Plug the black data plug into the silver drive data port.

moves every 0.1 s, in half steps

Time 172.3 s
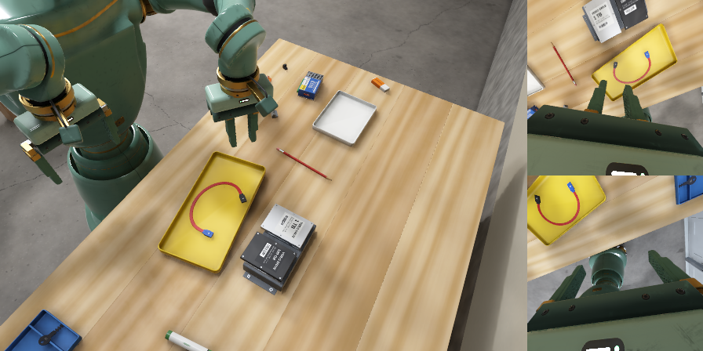C555 R426630346500600500436500423110e360591324 L495634364504599490407500464030e482600438

hold
L498498501
hold
R500500500
R500508500e502508499 L500508500e505514496
R500522500e503518495 L502520499e512530496
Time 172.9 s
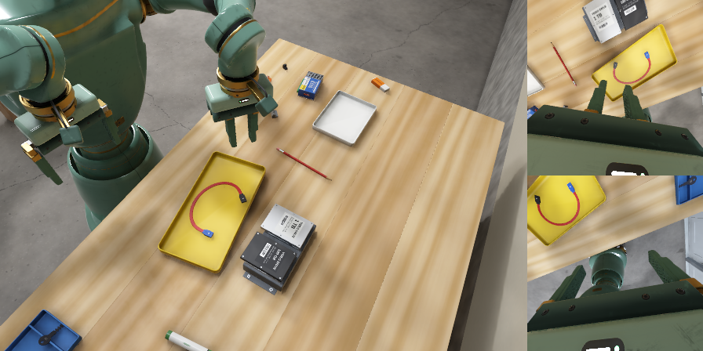C555 R426630346500600500436500423110e360592324 L495635363504599490407500463030e483601438

R502534499e505532491 L503536498501500502500e519540498
R503542498501500502500e507542487 L503544500e524544501
R502554499e508550484 L500556500e528550503
R500548500e506546485 L500548500e525544503
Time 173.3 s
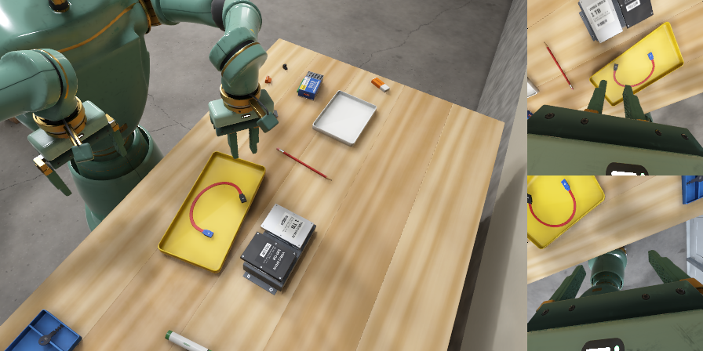C555 R427640346499600500435500424110e361600321 L495645363503599491407500463030e488611438

R498536501e504538489 L498536501e521534501
R498536501e506540488 L498536501e521536501
R498540501e507542487 L500540500501500502500e520538499
R500538500e507542487 L500538500e520536499
